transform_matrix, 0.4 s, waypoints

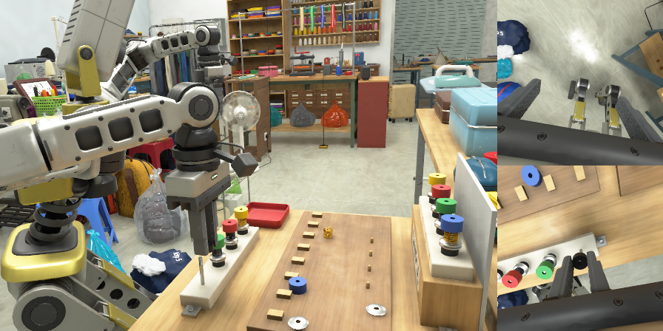R 173 -461 98, 0 -1 -100, -70 -71 0, 21. L 403 199 212, 0 0 -100, 0 -100 0, 110. Base. Camera 32 -1014 377, 35 89 -27, 92 -38 -6
right matrix: 0.713 -0.701 0.004 0.173 -0.701 -0.713 -0.007 -0.461 0.008 0.003 -1.000 0.098; gripper: 0.021
left matrix: 1.000 0.001 -0.001 0.403 0.001 -1.000 -0.002 0.199 -0.001 0.002 -1.000 0.212; gripper: 0.110
base: 0.000 0.000 0.000

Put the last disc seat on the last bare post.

right matrix: 0.757 -0.654 0.002 0.164 -0.654 -0.757 -0.002 -0.451 0.003 0.000 -1.000 0.088; gripper: 0.000
left matrix: 1.000 0.000 -0.001 0.404 0.000 -1.000 -0.001 0.199 -0.001 0.001 -1.000 0.213
base: 0.000 0.000 -0.001
